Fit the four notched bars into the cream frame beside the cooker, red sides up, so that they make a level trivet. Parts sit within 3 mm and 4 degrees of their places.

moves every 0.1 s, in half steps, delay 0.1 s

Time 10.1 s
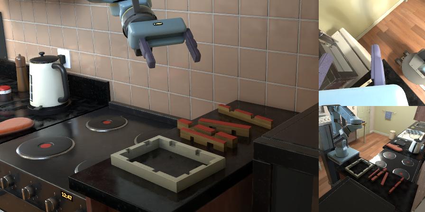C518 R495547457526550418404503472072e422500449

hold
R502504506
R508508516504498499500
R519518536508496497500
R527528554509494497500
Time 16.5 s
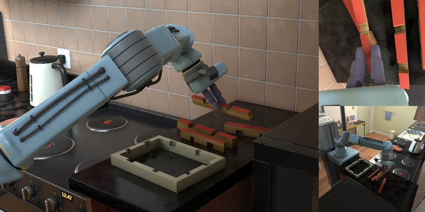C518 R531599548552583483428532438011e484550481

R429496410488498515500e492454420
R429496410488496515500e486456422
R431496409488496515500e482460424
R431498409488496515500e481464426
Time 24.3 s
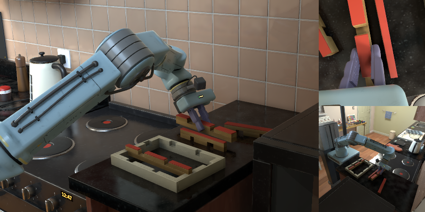C518 R522610544541578453424500435019e479551492

R461456429500496500500
R455476412500494500500e494442409
R454488408500494500500e496452406
R454494408501496502500e492458410
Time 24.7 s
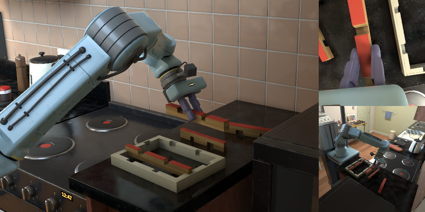C518 R514600531542578454426500432019e477538477

R453498411501496502500e489462413
R459516423500496500500e495480430
R471534445
R485538467498498501500
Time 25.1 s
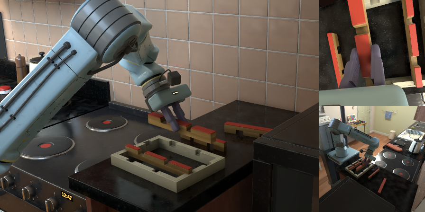C518 R505600512544578456429501430019e475531459

R493530486
R497518497
hold
R500500500
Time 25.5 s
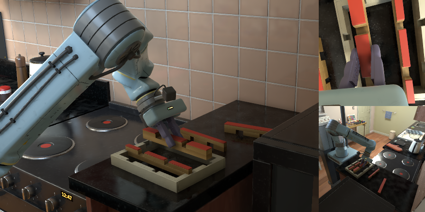C518 R502607507544578456429500429019e477532456

hold
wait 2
R500502500
R500506500
R500510500
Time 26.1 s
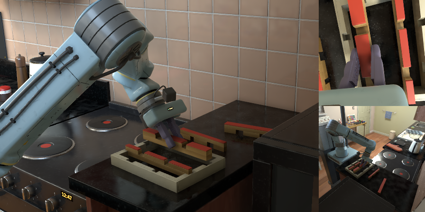C518 R503607507544578456429500429019e477532456

R500512500
R500514500
R500516500
R500516500e513514500
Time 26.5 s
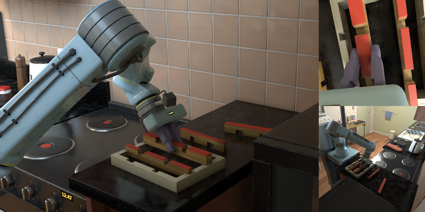C518 R503610507544578455429500429019e478534457

R500516500
hold
hold
hold
R500502500500500500510
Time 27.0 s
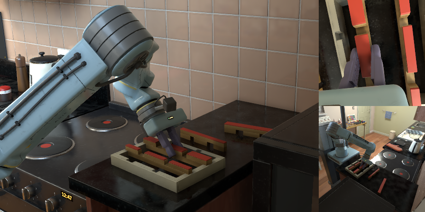C518 R503612507544578456429500429019e480536457

hold
hold
hold
hold
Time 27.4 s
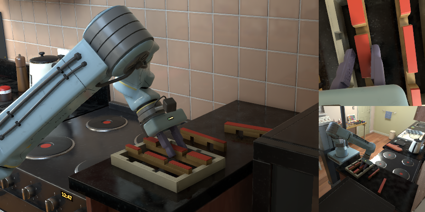C518 R503613507544578456429500429029e480536457

hold
R497488499
R497474497
R497452499
R505438509e473470495
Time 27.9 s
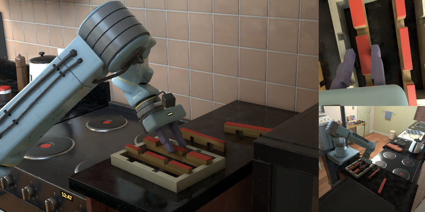C518 R502609507544578456429500429029e478534456

R524448538501502502500e487490523
R540476569501504502500e504514556
R551498586e514530578
R549508587500502500500e515540581
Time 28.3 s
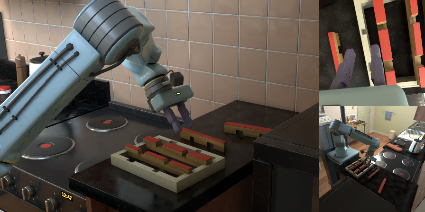C518 R508600517543579455428500430029e476532462

R543522576e515546575
R537532566502502499500e513546563
R525528542e510536543
R514522523e508524523
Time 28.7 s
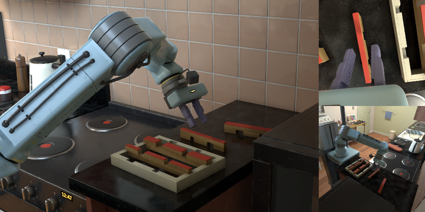C518 R517605533542579455427500432029e479541478

R507512508
hold
R500500500
hold
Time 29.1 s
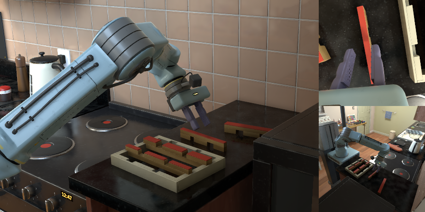C518 R518607535542579455427500432029e480544481

R500502500
R503508497
R506518494
R508530493
R509534495
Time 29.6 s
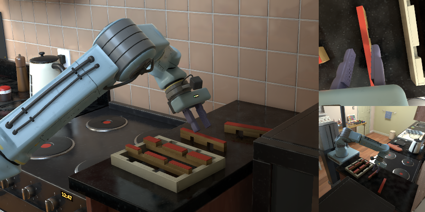C518 R519609534542579455427500432029e481545480

R506530498
R503522501
R501512502
hold
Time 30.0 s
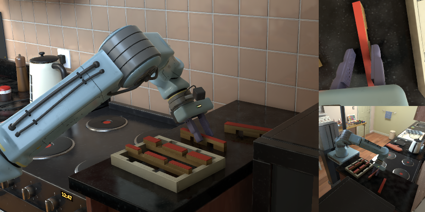C518 R520615533542579455427500432029e483548481

hold
R500500500500500500471
hold
hold
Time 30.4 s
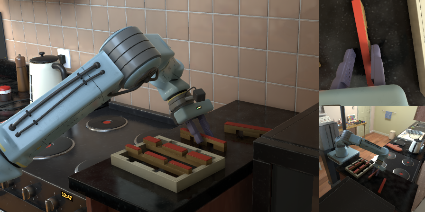C518 R520615534542579455427500432027e483549481

hold
hold
hold
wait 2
R498486501
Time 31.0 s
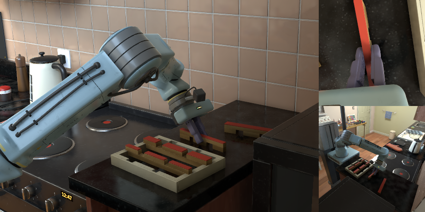C518 R520615534542579455427500432011e483549481

R496470499e494486494
R492442494500498500500e485468486
R492424490500492500500e476452479
R490440482500480500500e481454462
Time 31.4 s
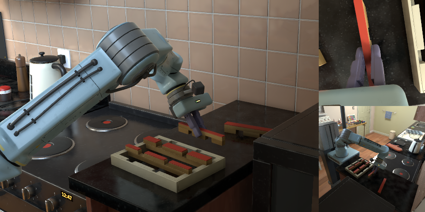C518 R519609533542579456427500431011e481545479

R491470474500468500500e490464446
R492488471500464500500e496472440
R491494474500462500500e500478439
R493498473500462500500e500482437
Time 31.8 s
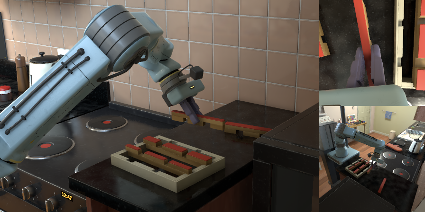C518 R517600528551579465443500418011e478536469

R495498472500462500500e497484436
R493498473501462502500e496486434
R491498474501462502500e496490434
R491498474500462500500e496492432
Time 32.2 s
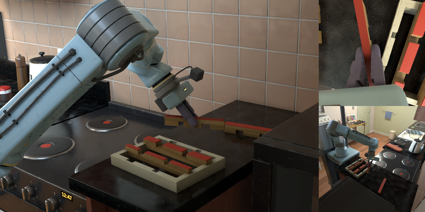C518 R516600522558579481469500405011e478533455

R490498472500462500500e496494432
R491498474500462500500e495498430
R491498474500462500500e494502428
R491498474500464500500
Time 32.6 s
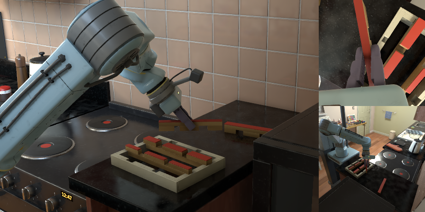C518 R514599516561579499498500400011e477532440

R491498474500462500500
R488498472501462502500
R488498472501462502500e494518426
R491498474500462500500e496524427
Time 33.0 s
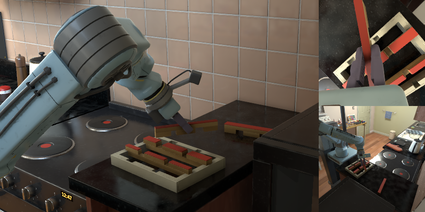C518 R511599511559579516527500404011e474533425

R491498474500462500500e493526429
R488498472500464500500
R486500471502464499500
R488506472502466499500
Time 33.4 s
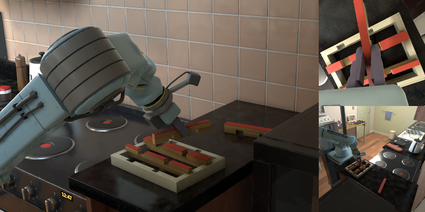C518 R509598505552579532553500415011e473538410

R488516472500470500500
R491524480498480501500
R495524485e506524479
R497516492501498502500e507518489
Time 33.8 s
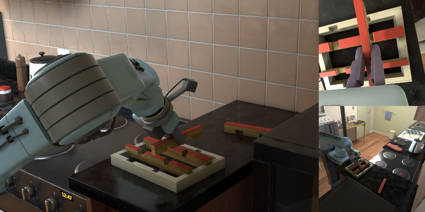C518 R506601499544579543570500429011e470544398

hold
hold
hold
R501504502
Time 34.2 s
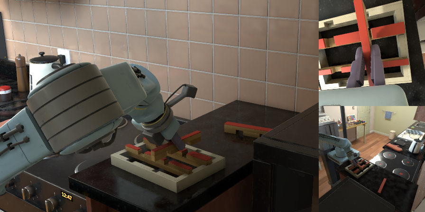C518 R506603498543579544571500429011e471546397

R501508504
R501512504
R501516502
R500518500
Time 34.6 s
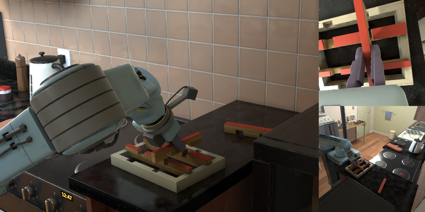C518 R506605499543579544571500429011e472546398

R500520500
R500520500
R500518500
R500520500
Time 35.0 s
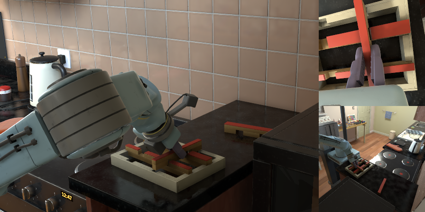C518 R506609499543579544571500429011e474548398

R500520500
hold
hold
R500502500498500501513
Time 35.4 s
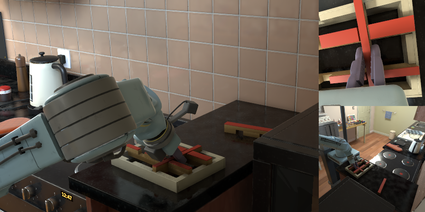C518 R506613499543579544571500429011e475550398

hold
hold
hold
hold
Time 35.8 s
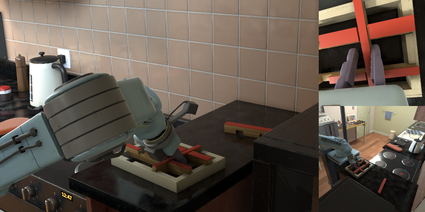C518 R506613499543579543571500429024e475550399

hold
R501488497e496502493
R505472496
R506448498
R508432504499504503500
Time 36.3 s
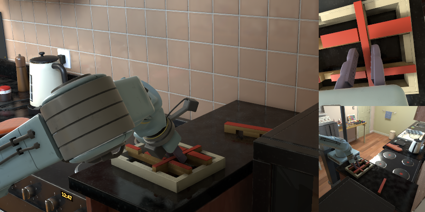C518 R507610498543579543571500429024e474549398

R518448515494516508500e495462534
R531476528492528513500
R537496534493532515500
R534502533493532515500
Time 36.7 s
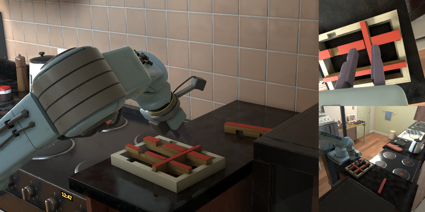C518 R511600501543583535562501422024e473541405

R534504531493532515500
R534504533493532515508
R534502531495532516500e526504565
R534502533496532518500e528512562
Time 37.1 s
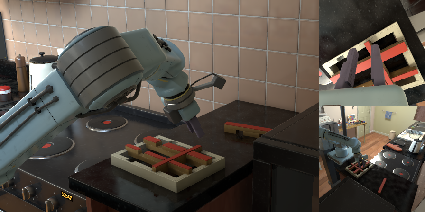C518 R518600508539590521541503409026e478538420

R534504533498532518500
R532504533499532515500
R532502533499530517500
R535504535500530519500
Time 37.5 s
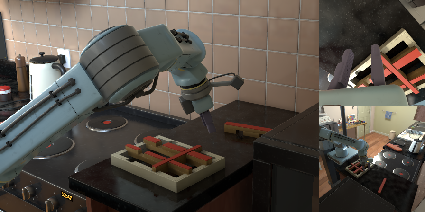C518 R525601516531595510517505402032e483541434

R533504535501532516500
R533502535503532516500e522528558
R534502537504532518500e519532557
R533504535504532518500e517534557
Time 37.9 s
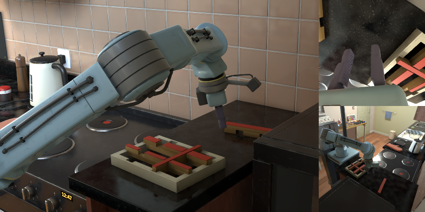C518 R533601523519598505493507401032e488546447

R532502538505532515500
R534502537507532514500
R534502537510530516500
R534504539509530514500
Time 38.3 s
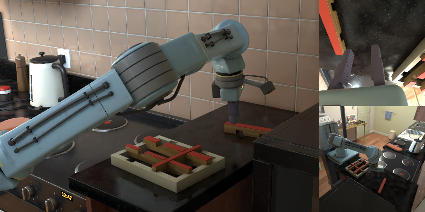C518 R540602531508600506467509406032e491553460

R537516540508526512500
R540528543507520508500
R532530533504512505500
R519522519
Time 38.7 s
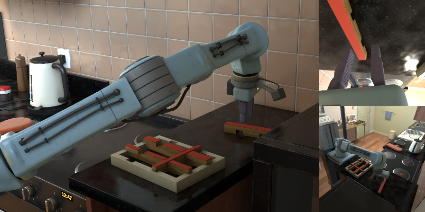C518 R548605540500599512449510415032e492563476

R508510506
hold
R501500502
hold
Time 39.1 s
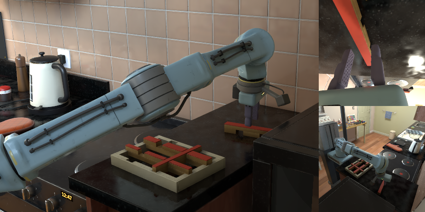C518 R551608543499599513447510416032e492567482

hold
R501508502
R500518506
R501530510
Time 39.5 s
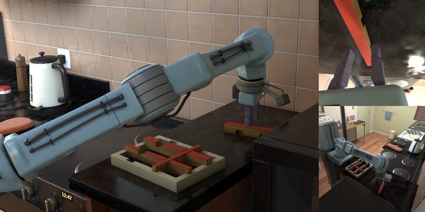C518 R551608543499599513447510416032e492567482

R501534510
R503530508
R502522506
R503512503
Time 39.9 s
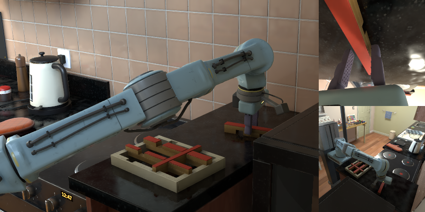C518 R551615545499599513447510416032e493571483

hold
hold
R498500501500500500468
hold
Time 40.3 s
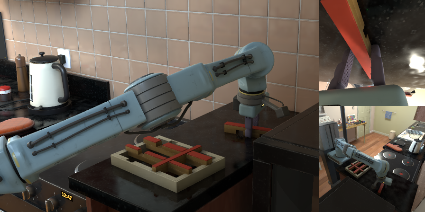C518 R552616546499599513447510416032e493572484

hold
hold
hold
hold
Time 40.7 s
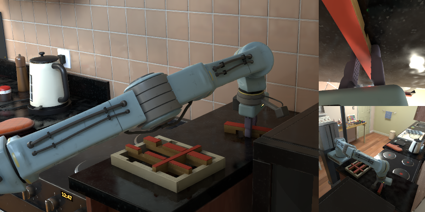C518 R551616546499599513447510416019e493572483

R497488499
R495472498
R487446494e494472489
R478430493500504500500e492458482
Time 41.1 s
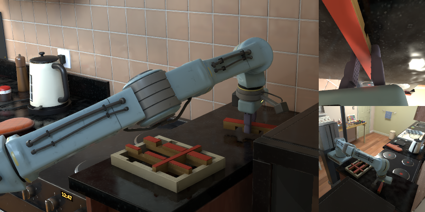C518 R551612545499599513447510416019e492570483

R470438485500518500500e495448461
R460462482498530501500e498450444
R459482478498534501500
R457492481499536503500
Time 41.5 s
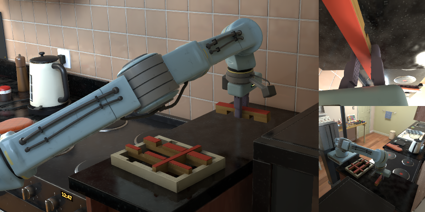C518 R543602542501599512435510425019e491560475

R457498479499538503500
R459498480499538503500
R459498478499538503500
R459498480499536503500e495480460
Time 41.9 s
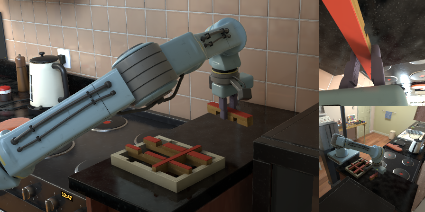C518 R534601537503599510416508446019e490553464

R459498480499536503500
R459498480499536503500
R459498478499538503500
R459498478501538502500
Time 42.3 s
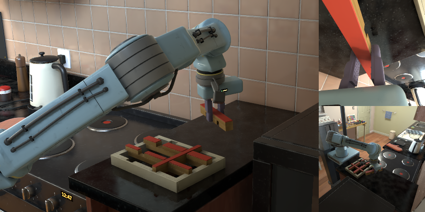C518 R525601533504600508405506470019e489548456

R459496480501536502500e490482470
R459496480499536503500e490484472
R459498480499536503500
R459498478499536503500
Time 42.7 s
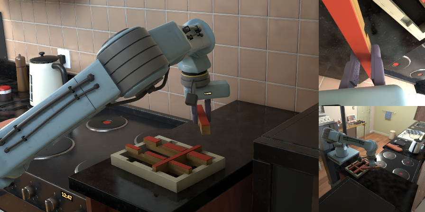C518 R516600528505600507400505498019e486544449

R459498480501536502500
R459498480501538502500
R457498481501538504500
R459498480501536504500e486486477
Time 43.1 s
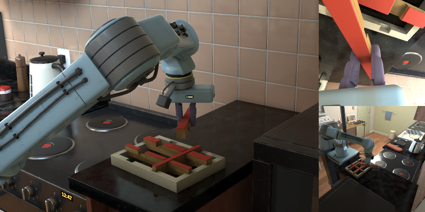C518 R507600524505600506404503526019e483539443

R459498480501536502500e486486477
R459498478501536502500e484482478
R457496479501536502500e483480481
R459500480501536502500
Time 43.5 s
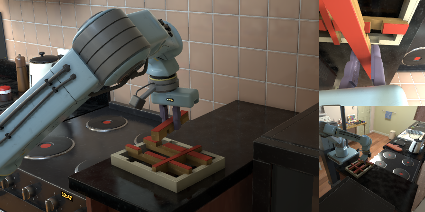C518 R498600519505600505414501552019e479535438

R460508482501532502500
R463516483501528504500
R474522486501518502500
R485522493
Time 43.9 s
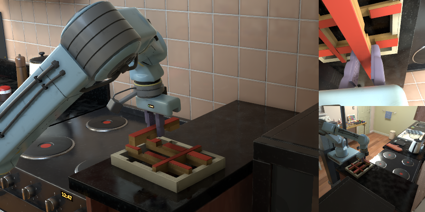C518 R490602515505600505428500570019e476532434

R493514498500502500500
hold
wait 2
R501502502
R501508504
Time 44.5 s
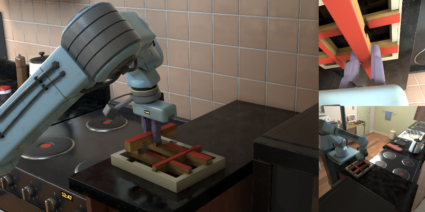C518 R488605515505600505430500571019e476532434

R503512503
R501514502
R500516500
R500520500e511514502
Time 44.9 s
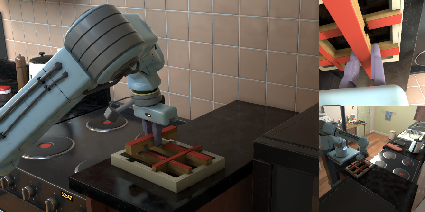C518 R489607515505600505429500571019e477533435

R500520500e511514502
R500520500e510512503
R498520501
R500518500
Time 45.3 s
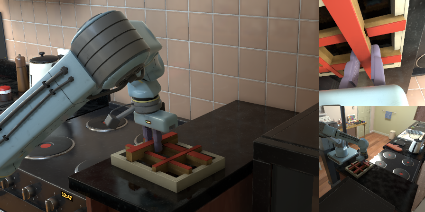C518 R489611515505600505429500571019e479536435

R500510500
hold
hold
R500502500500498500513
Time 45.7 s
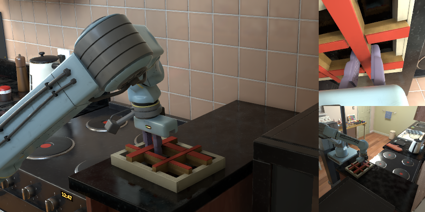C518 R489614515505600505429500571019e480537435

hold
hold
hold
hold
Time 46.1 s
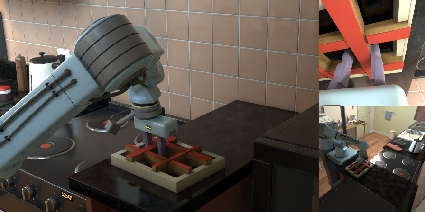C518 R489614515505600505429500570032e480537435

hold
R499490503
R495480504
R497460503
R498442501e477476495
